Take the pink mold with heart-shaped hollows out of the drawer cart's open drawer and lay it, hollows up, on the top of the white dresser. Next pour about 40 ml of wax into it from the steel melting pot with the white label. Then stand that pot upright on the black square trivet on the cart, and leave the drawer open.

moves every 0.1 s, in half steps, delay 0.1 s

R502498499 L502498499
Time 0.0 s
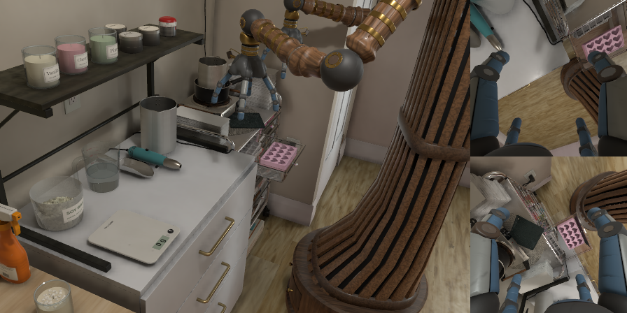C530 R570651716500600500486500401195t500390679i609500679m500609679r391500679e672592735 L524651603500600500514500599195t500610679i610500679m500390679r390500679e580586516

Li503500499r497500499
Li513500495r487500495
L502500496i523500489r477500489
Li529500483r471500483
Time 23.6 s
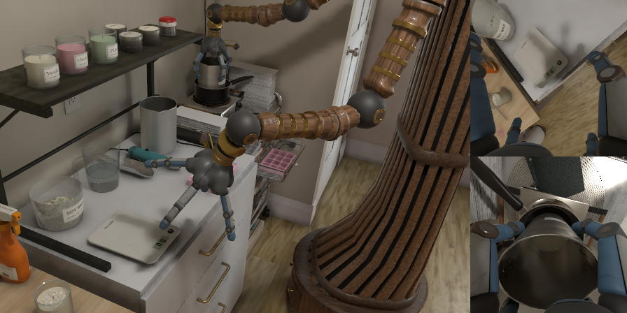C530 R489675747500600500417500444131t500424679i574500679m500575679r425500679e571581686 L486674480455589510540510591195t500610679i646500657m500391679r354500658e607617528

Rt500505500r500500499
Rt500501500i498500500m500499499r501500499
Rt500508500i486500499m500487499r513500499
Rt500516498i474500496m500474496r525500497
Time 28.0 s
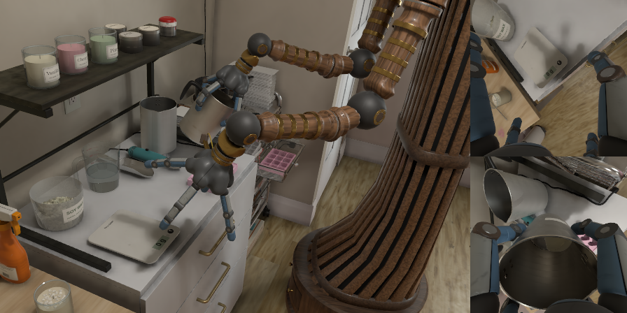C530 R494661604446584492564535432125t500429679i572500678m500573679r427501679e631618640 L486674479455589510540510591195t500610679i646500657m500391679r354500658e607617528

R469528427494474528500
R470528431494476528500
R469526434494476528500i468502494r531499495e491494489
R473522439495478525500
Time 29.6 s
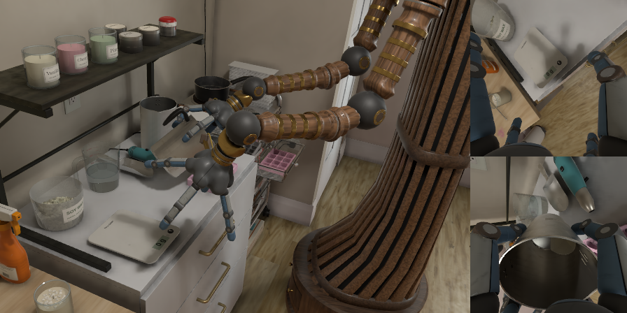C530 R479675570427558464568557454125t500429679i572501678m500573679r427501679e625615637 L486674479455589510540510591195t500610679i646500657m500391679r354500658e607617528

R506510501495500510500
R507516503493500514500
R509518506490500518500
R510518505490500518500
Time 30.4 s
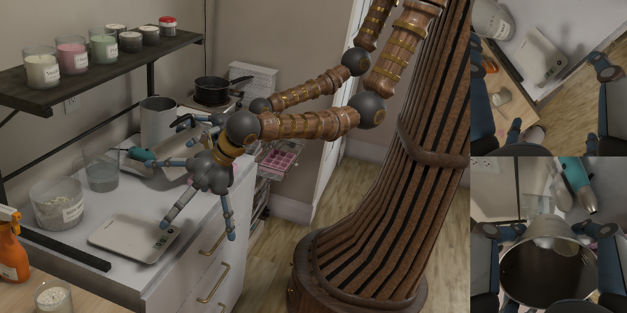C530 R480682571418540459557565449125t500429679i572501678m500573679r427501679e627617642 L486674479455589510540510591195t500610679i646500657m500391679r354500658e607617528

R509506506495500508500
R507500503
R506498501498500504500
hold
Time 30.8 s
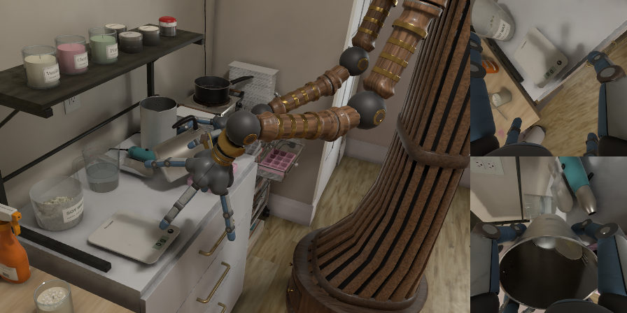C530 R481684571416534458553566447125t500429679i572501678m500573679r427501679e626617644 L486674479455589510540510591195t500610679i646500657m500391679r354500658e607617528

hold
hold
hold
hold
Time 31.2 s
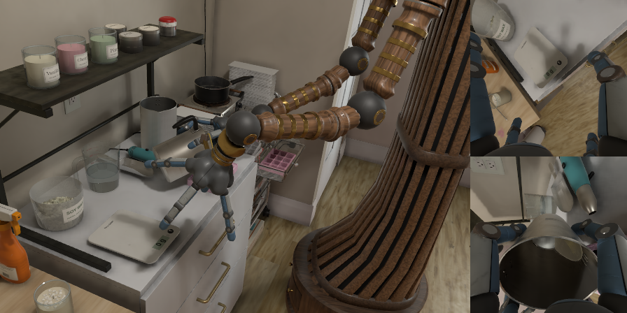C530 R481684571416533458553566447125t500429679i572501678m500573679r427501679e625617644 L486674479455589510540510591195t500610679i646500657m500391679r354500658e607617528

R503494501
R503492501
hold
hold
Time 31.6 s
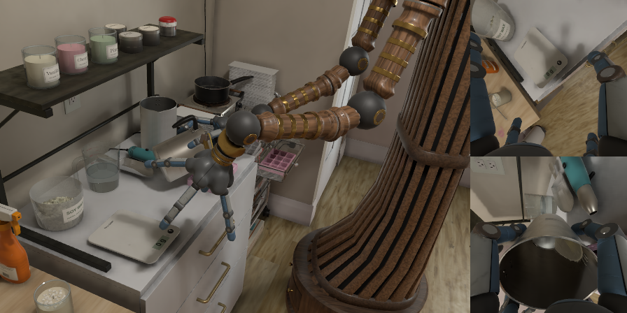C530 R480683571416533458553566447125t500429679i572501678m500573679r427501679e625617644 L486674479455589510540510591195t500610679i646500657m500391679r354500658e607617528

hold
hold
hold
hold
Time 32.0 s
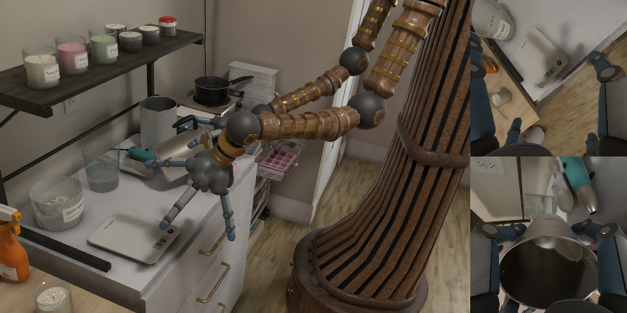C530 R480684571416533458553566447125t500429679i572501678m500573679r427501679e625617644 L486674479455589510540510591195t500610679i646500657m500391679r354500658e607617528

hold
hold
hold
R504498502498500504500
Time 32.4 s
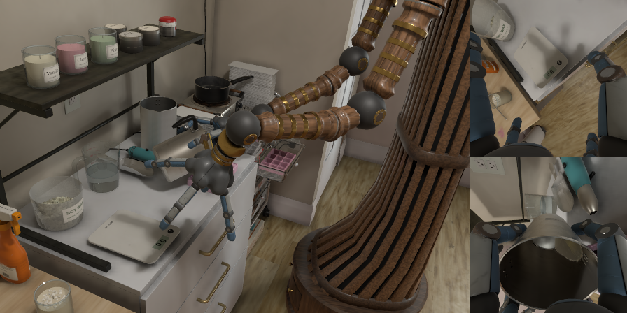C530 R480684571416533458553566447125t500429679i572501678m500573679r427501679e625617644 L486674479455589510540510591195t500610679i646500657m500391679r354500658e607617528

R507502503497500507500
R507508503497500509500
R507512503493500512500
R508512505493500512500
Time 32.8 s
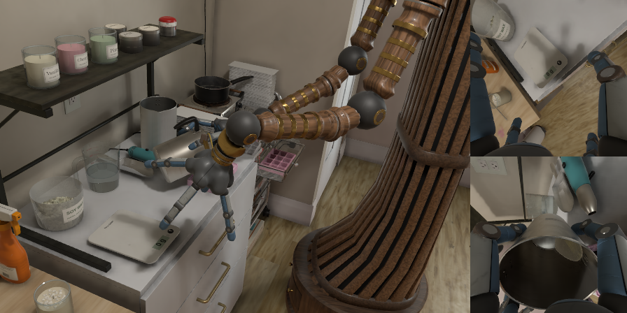C530 R481686571414529457550567445125t500429679i572501678m500573679r427501679e624617644 L486674479455589510540510591195t500610679i646500657m500391679r354500658e607617528

R508510505496500512500
R508508502495500510500
R507506503494500509500
R507502503497498507500
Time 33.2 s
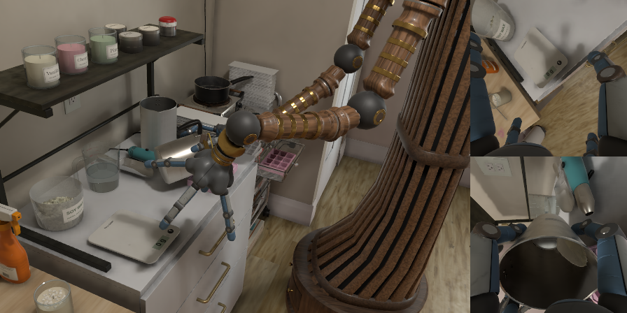C530 R482689572412521457545569443125t500429679i572501678m500573679r427501679e620615644 L486674479455589510540510591195t500610679i646500657m500391679r354500658e607617528

R505494504499498506500
R505492504498500504500
R506492501498500504500
R504494500498500504500
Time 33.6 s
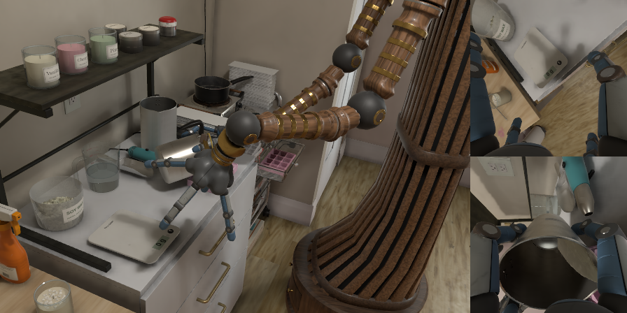C530 R482689572412518456543569442125t500429679i572501678m500573679r427501679e619615645 L486674479455589510540510591195t500610679i646500657m500391679r354500658e607617528

R503494501498500504500
R504494502
R504494502498500504500
hold
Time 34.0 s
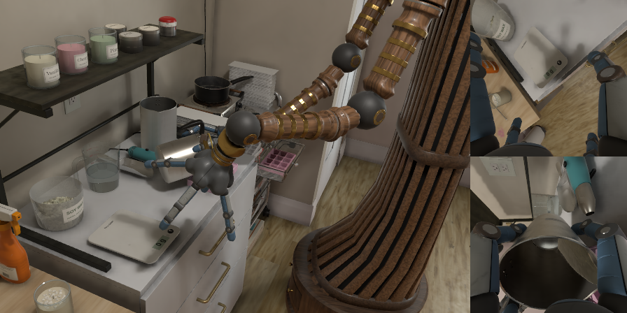C530 R482688572412516456542569442125t500429679i572501678m500573679r427501679e618615644 L486674479455589510540510591195t500610679i646500657m500391679r354500658e607617528

R504494502
hold
R504494502499500503500
R504494502
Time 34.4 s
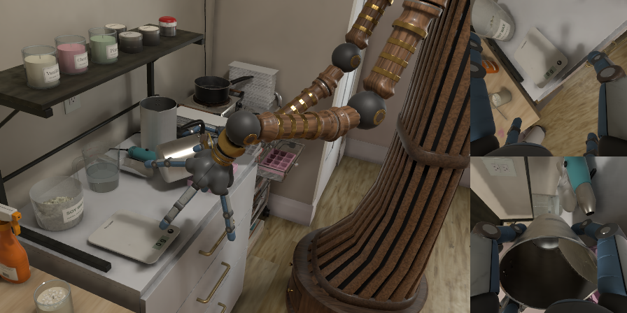C530 R483688572412516456542569441125t500429679i572501678m500573679r427501679e618614644 L486674479455589510540510591195t500610679i646500657m500391679r354500658e607617528

R504494502
R504494502498500504500
hold
R504494502
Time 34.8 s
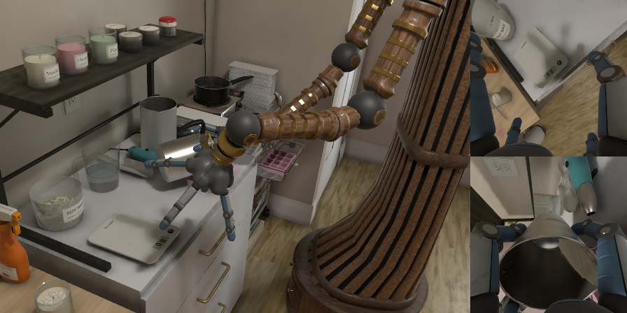C530 R483688572412514456541570441125t500429679i572501678m500573679r427501679e617614644 L486674479455589510540510591195t500610679i646500657m500391679r354500658e607617528

hold
hold
hold
hold
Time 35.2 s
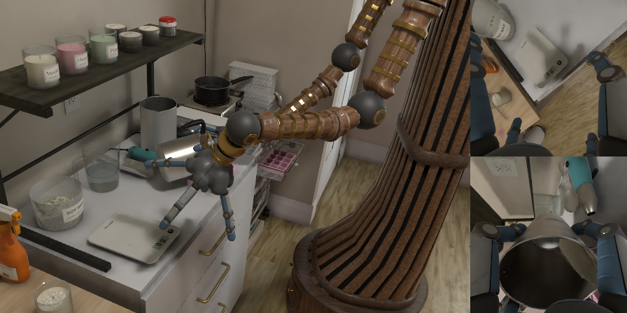C530 R483688572412514456541570441125t500429679i572501678m500573679r427501679e617614644 L486674479455589510540510591195t500610679i646500657m500391679r354500658e607617528

hold
hold
R501496502501500497500
R497494499505500492500
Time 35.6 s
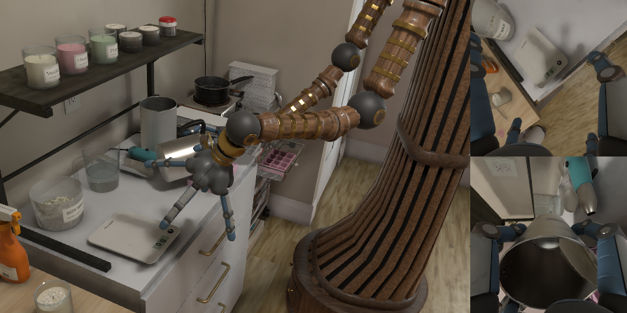C530 R483688572412514456541570441125t500429679i572501678m500573679r427501679e617614644 L486674479455589510540510591195t500610679i646500657m500391679r354500658e607617528

R496490498507500488500
R496478498506500484500
R497470499508502483500
R498470497507500488500
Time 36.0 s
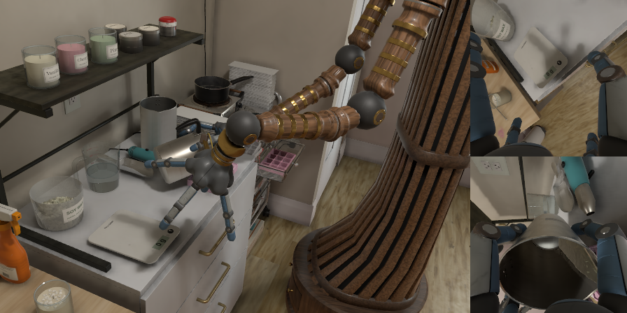C530 R481686571414527457549568445125t500429679i572501678m500573679r427501679e622616645 L486674479455589510540510591195t500610679i646500657m500391679r354500658e607617528

R499478498505500492500
hold
hold
R504496502
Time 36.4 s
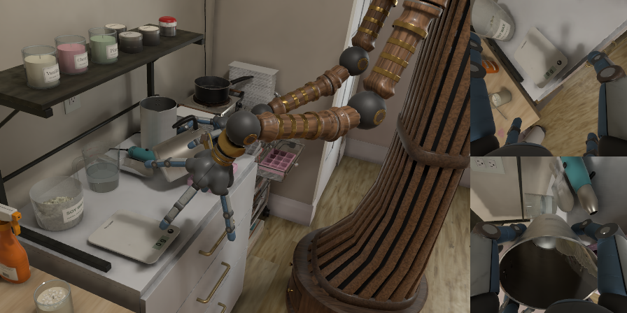C530 R480684571416534458553567447125t500429679i572501678m500573679r427501679e625617644 L486674479455589510540510591195t500610679i646500657m500391679r354500658e607617528

hold
hold
R504494502498500501500
hold
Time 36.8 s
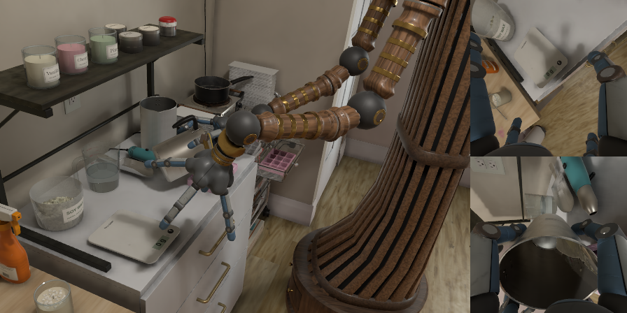C530 R480684571416534458553567447125t500429679i572501678m500573679r427501679e625617644 L486674479455589510540510591195t500610679i646500657m500391679r354500658e607617528

hold
hold
hold
hold
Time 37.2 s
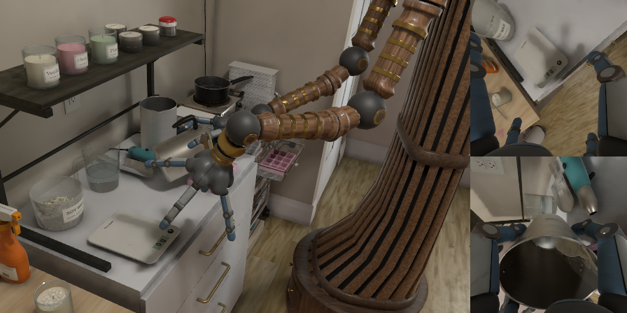C530 R480684571416534458553566447125t500429679i572501678m500573679r427501679e625617644 L486674479455589510540510591195t500610679i646500657m500391679r354500658e607617528

hold
hold
hold
hold
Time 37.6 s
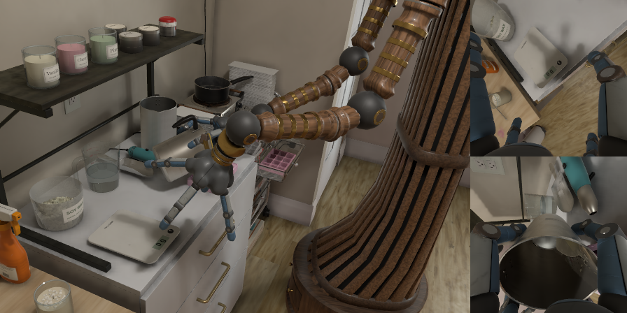C530 R480684571416534458553566447125t500429679i572501678m500573679r427501679e625617644 L486674479455589510540510591195t500610679i646500657m500391679r354500658e607617528

Rt500521496i468502494r531498495
hold
hold
hold
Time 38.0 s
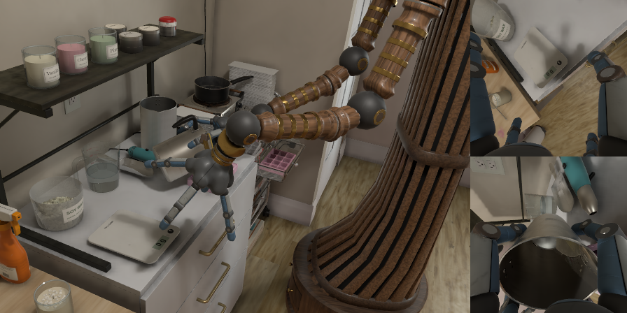C530 R480684571416534458553566447125t500429678i572501678m500574679r427501679e625617644 L486674479455589510540510591195t500610679i646500657m500391679r354500658e607617528

hold
hold
hold
R501486497502500496500
